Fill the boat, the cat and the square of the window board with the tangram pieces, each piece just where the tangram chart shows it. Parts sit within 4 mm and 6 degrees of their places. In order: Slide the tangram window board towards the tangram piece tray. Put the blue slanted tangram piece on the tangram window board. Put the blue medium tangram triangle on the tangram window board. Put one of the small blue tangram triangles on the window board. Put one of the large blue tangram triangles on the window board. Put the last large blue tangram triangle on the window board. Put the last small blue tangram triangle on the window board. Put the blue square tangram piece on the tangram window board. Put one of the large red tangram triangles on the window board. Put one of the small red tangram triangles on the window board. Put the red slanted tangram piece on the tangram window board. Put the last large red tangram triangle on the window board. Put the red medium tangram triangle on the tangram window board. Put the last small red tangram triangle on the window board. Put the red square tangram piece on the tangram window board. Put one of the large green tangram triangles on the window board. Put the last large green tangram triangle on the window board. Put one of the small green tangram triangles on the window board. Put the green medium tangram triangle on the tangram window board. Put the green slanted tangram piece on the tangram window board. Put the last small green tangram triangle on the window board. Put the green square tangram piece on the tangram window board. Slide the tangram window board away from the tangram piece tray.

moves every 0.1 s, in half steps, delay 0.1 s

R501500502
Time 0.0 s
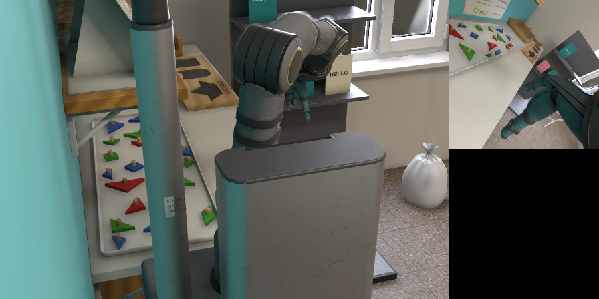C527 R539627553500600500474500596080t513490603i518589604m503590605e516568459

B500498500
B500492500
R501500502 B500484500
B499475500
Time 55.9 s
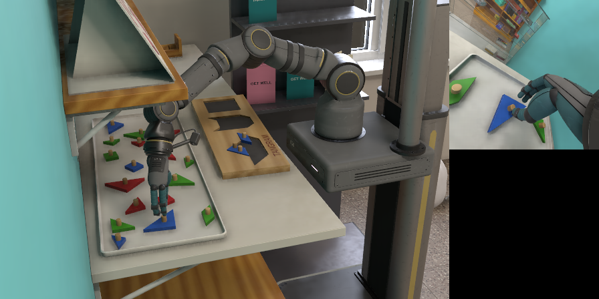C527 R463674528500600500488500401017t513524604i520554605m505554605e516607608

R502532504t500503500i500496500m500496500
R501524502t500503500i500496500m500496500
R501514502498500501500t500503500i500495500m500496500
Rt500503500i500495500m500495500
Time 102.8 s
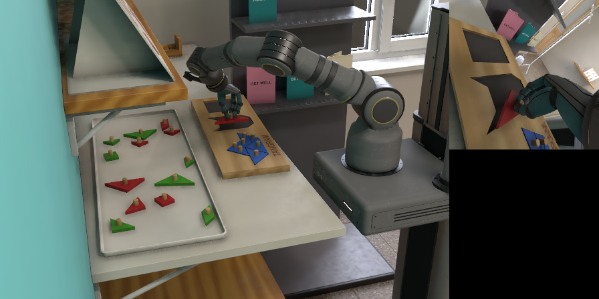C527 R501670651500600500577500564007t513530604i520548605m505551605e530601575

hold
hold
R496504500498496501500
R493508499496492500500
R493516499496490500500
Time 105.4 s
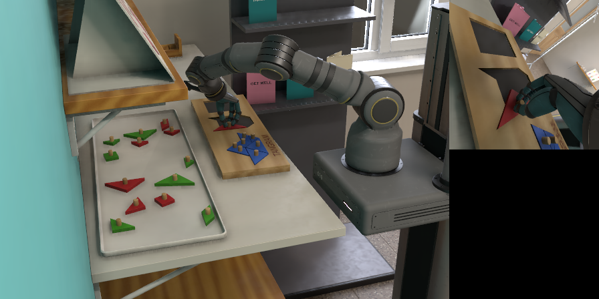C527 R499677650500600498576501565009t513529605i520550605m505552605e529604575

R500486500t500491499i500506500m500505500
R497474499m500503500
R488460499500494500500t500496500i500504500
R473454500501486502500
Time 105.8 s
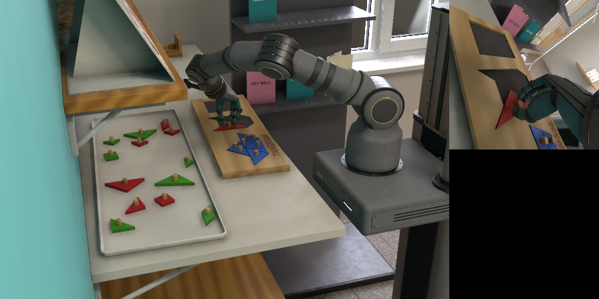C527 R499675650500600498576501565021t513522604i520555605m505557605e529603575

R442454499503466501500
R407462501503446501500
R370476498503424501500
R348490498503412501500
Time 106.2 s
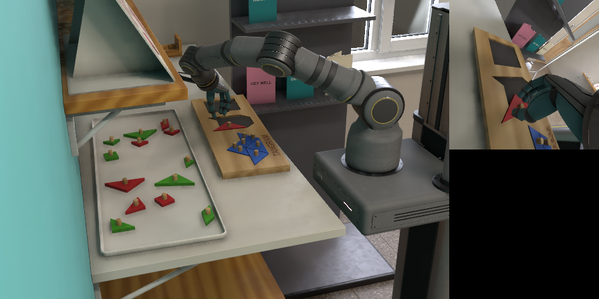C527 R490668650500600499563501578022t513522605i520557605m505557605e530602575

R343506498503408501500
R351518499503414501500
R377526499501428502500
R406528499501444502500
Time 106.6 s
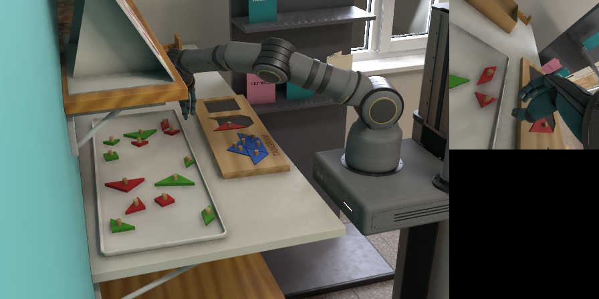C527 R467669650500600500521500598022t513522605i520557605m505557605e528607579

R440522500501462502500
R464516500501478502500
R482510500
R491504500
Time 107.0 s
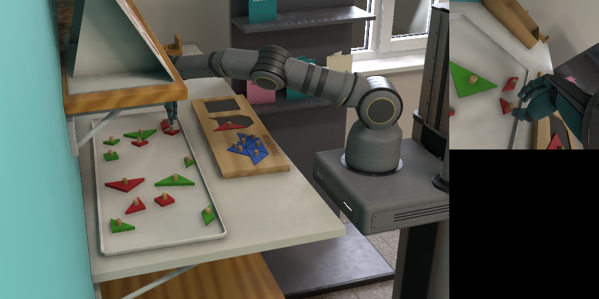C527 R457672650500600500500500600022t513522605i520557605m505557605e526613583

hold
hold
hold
R501514502t500504500i500499500m500498500
R503528501500498500500t500506500i500497500m500496500
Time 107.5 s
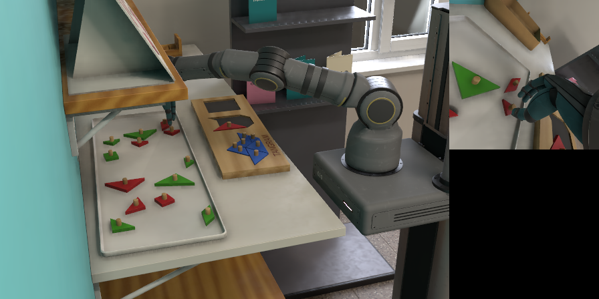C527 R457673650500600500500500600022t513522605i520557605m505557605e526613583

R503536501t500506500m500496500
R503534501t500505500i500497500m500496500
R501524502t500505500i500496500m500496500
R500516500t500505500m500496500
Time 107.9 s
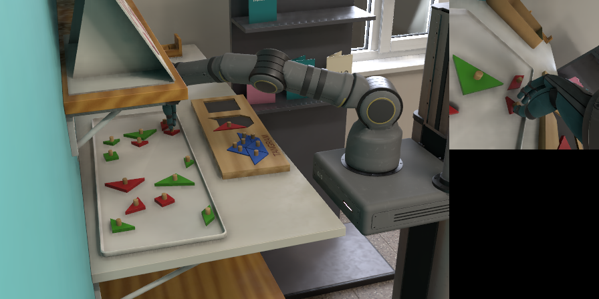C527 R457678650500600500499500600012t513528605i520554605m505552605e526615583

Rt500505500i500496500m500496500
R500502500t500505500i500496500m500495500
Rt500502499i499500500m500500499
Rm500501500
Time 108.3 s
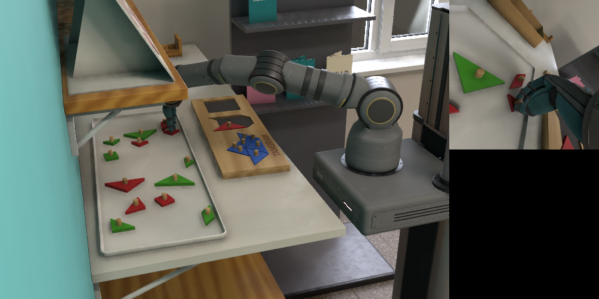C527 R457679650500600500499500600005t513531605i520551605m505548605e525616583

hold
R500500500
hold
hold
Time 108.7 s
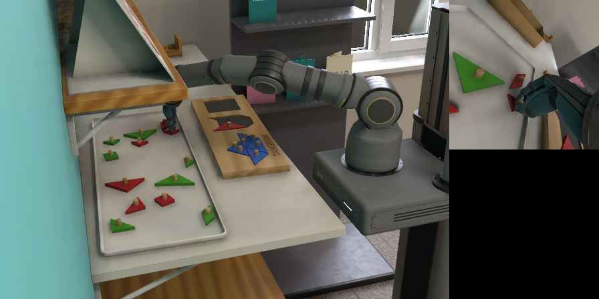C527 R457679650500600500499500600007t513532604i519552605m505550605e525616583

R500486500
R500470500
R503452505500494500500
R507444510500486500500
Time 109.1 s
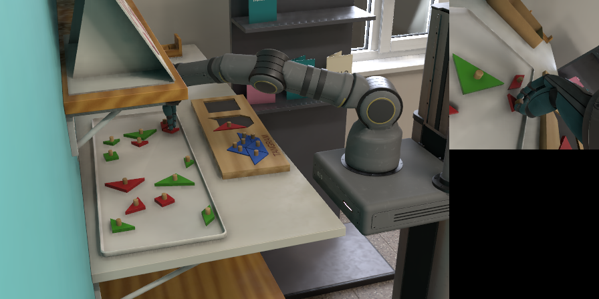C527 R457677650500600500499500600007t513532604i519552605m505550605e526615583

R518444523500468500500i500499500m500499499
R527454533500448500500
R539468539500430500500
R547480542500418500500
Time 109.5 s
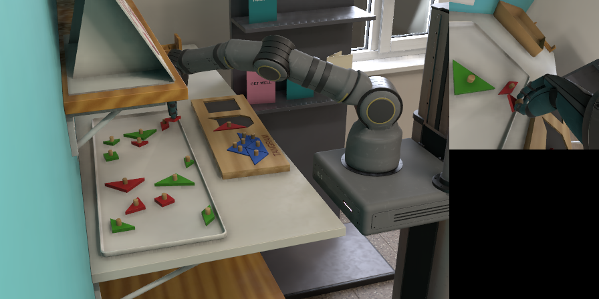C527 R459669654500600500482500598006t513532604i520552606m505549605e528607583

R552490535500414500500
R554494529500416500500
R557496521500420500500
R556496515500422500500
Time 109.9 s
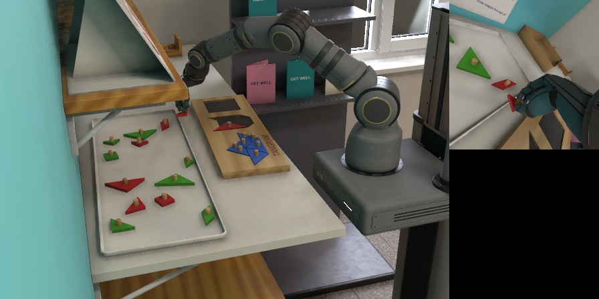C527 R468668660500600499437501578006t513532604i520552606m505549605e541591593

R560496509500424500500
R561496506500424500500
R566496503501422502500
R571500499498422501500
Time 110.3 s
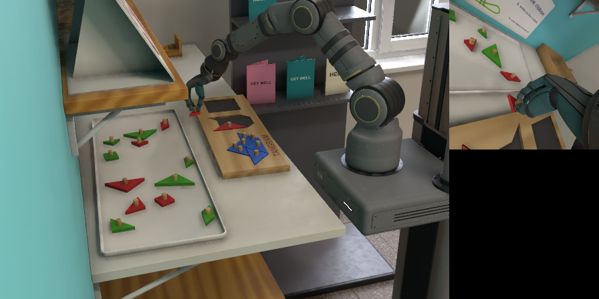C527 R478668661501600500412501547006t513532604i520552606m505549605e556586606

R576504496498422501500
R576508492498426501500
R567510492498436501500
R554512492496448502500
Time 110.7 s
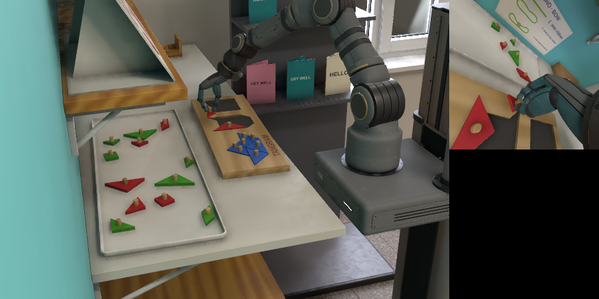C527 R488668661501600501401501514006t513532604i520552606m505549605e566586614

R537510493496466502500
R522508496498480501500
R512504497498490501500
hold
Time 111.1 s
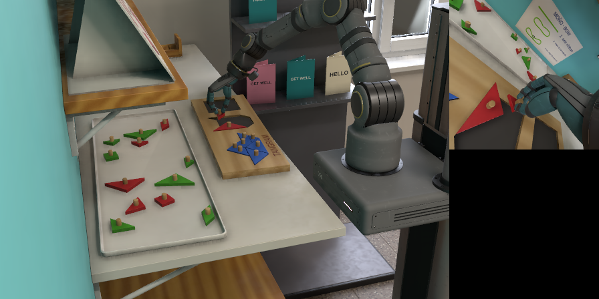C527 R494670660500600500400500495006t513532604i520552606m505549605e573587619

hold
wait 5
R496500497
hold
hold
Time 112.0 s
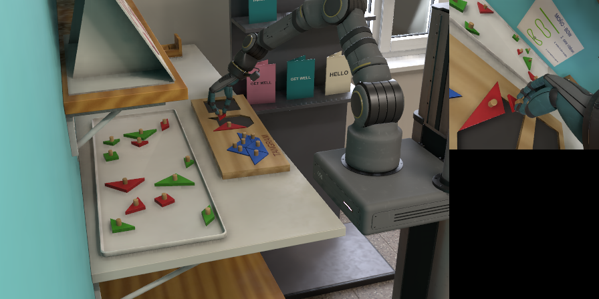C527 R494670659500600499400500494006t513532604i520552606m505549605e573588619

hold
hold
R504504503493500503500
R506508504486500509500
R509516505
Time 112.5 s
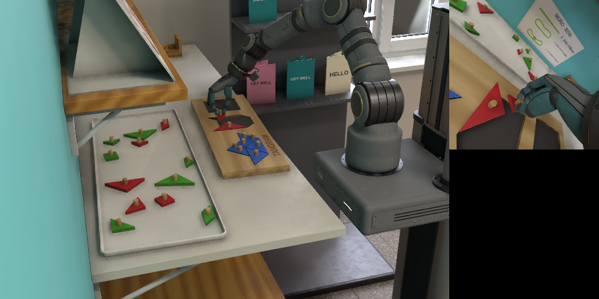C527 R494670659499600498400499494006t513532604i520552606m505549605e574589620

R505520502492500506500
R502524499
R499522498
R500518500
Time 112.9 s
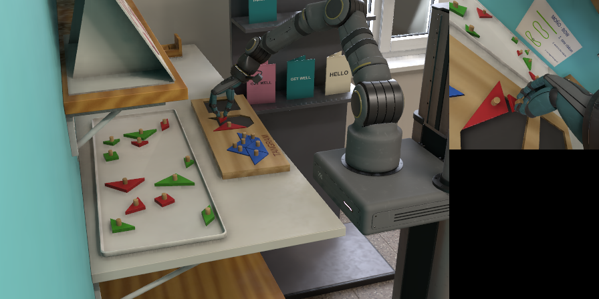C527 R495673660496600493400495494006t513532604i520552606m505549605e575591623

R500514500
R498510496
R497508493
R496504491
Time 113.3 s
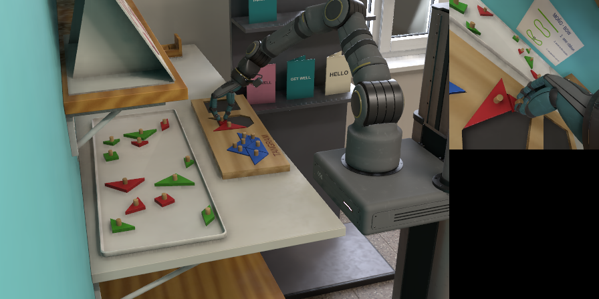C527 R495676660496600493400495494006t513532604i520552606m505549605e575592624

R497502493
hold
hold
hold
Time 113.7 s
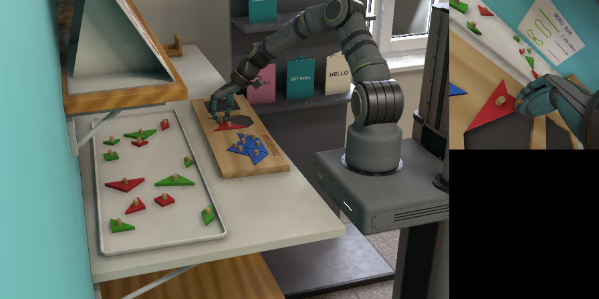C527 R495676659496600493400495494006t513532604i520552606m505549605e575592623

R499500498
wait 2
Rt500501500
R497502499t499500500i500499500
Rt500499500i500501500m500501500
Rt500498500i500502500m500502500
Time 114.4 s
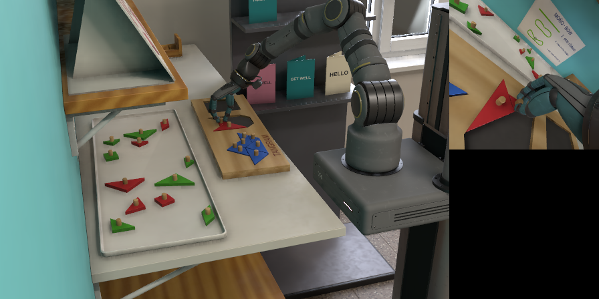C527 R494677658496600493400495494007t512531605i520552606m505550605e575592624

Rt500497500i500503500m500503500
R500496500t500497500i500504500m500504500
R500486500t500492500i500505500m500506500
R497474499i500502500
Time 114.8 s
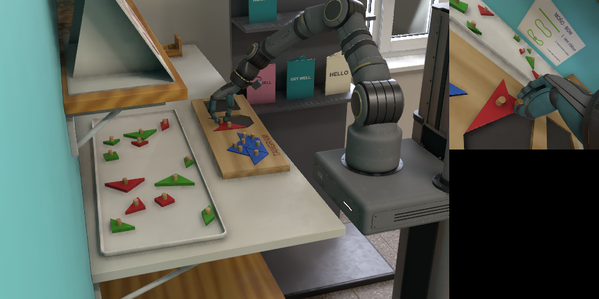C527 R494676659496600493400495494013t512528604i520556606m505553605e575592624

R489460501500502500500
R472454502502506499500
R439454507501512497500
R401462512505520496500
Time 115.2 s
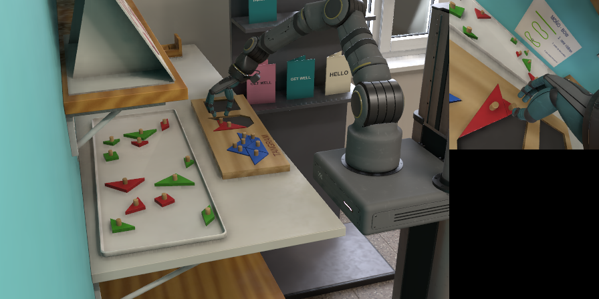C527 R493671659496600493400496496022t512522604i520557606m505557605e574590622

R363476520506526495500
R338490523506532495500
R332506521506534495500
R341518520507532497500
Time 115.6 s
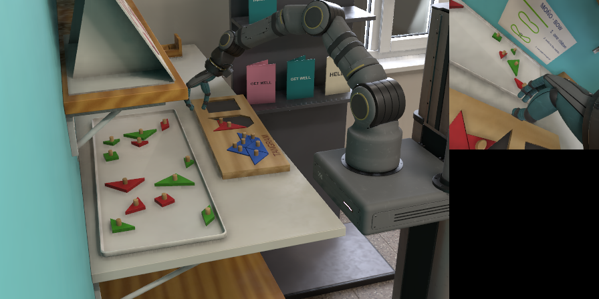C527 R470667663499600496401499511022t512522604i520557606m505557605e556597619

R368526513508526498500
R400530509508520498500
R434524505506514499500
R461518503
